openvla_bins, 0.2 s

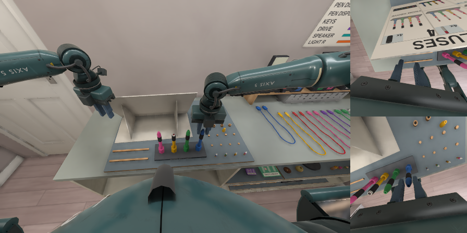R 114 60 481, 0 70 71, 100 4 -4, 23. L -271 -11 464, -1 69 72, 96 21 -19, 28. Base. Head -4 46. Camera 556, 0 -70 -71

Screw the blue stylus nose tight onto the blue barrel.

128 128 128 128 71 70 54 128 128 128 128 128 128 66 128 128 128 128 128
